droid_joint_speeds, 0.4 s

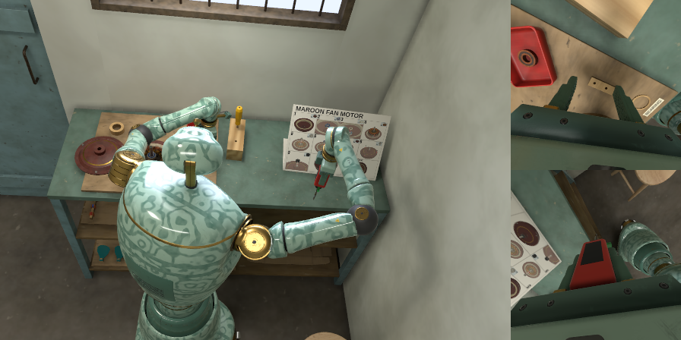R joints 132 54 -110 101 -108 115 -100, 479 -298 297, 1 0 -100, -96 -28 -1, 42. L joints 62 32 -47 93 114 -142 52, 528 220 100, 0 0 -100, -72 -69 0, 62. Torso joints 294. Base. Camera -551 -440 1547, 58 23 -79, 49 -86 11

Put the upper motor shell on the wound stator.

[0.00, -0.01, 0.00, 0.01, 0.00, 0.00, 0.01, 0.71, -0.01, 0.00, 0.01, 0.00, -0.01, 0.01, -0.02, 0.44, 0.000, -0.017, 0.053, 0.197]
